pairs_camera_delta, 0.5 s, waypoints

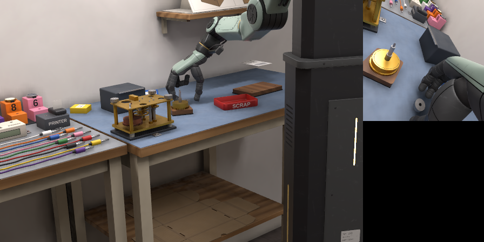R 16 -84 1969, 4 96 28, -100 6 -5, 50, tips 20 20 148, 31 92 149, 8 87 150, -13 48 76. Base. Camera 510, -4 -96 -29

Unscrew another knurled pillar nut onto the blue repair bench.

position x=-36 y=-27 z=-49 rotation rx=+0.5 ry=+10.0 rz=+3.0 grip=-13 thumb thumb_x=+0 thumb_y=+10 thumb_z=+0 index index_x=+0 index_y=-6 index_z=+1 middle middle_x=+0 middle_y=-5 middle_z=+0 ring ring_x=+0 ring_y=+0 ring_z=+4 | base forward=+0 left=+0 turn_left=+0.0
